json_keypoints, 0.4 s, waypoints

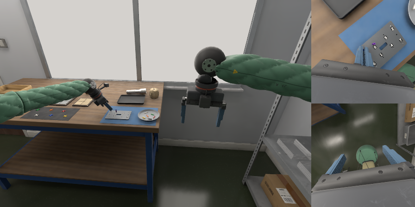R 639 -49 230, 0 0 -100, 0 -100 0, 110. L 979 484 32, 35 -35 -87, -71 -71 0, 4. Camera 154 20 550, 87 17 -47, 19 -98 0
{"right": {"points": [639.7, -48.5, 349.8, 639.3, 16.2, 229.6, 639.4, -113.8, 229.9]}, "left": {"points": [937.5, 526.4, 135.7, 970.9, 475.6, 31.5, 988.1, 492.8, 31.5]}}

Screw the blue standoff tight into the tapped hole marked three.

{"right": {"points": [639.7, -48.2, 350.3, 639.3, 16.4, 230.1, 639.4, -113.6, 230.5]}, "left": {"points": [977.4, 545.6, 134.4, 971.8, 485.1, 30.4, 992.0, 486.8, 30.3]}}
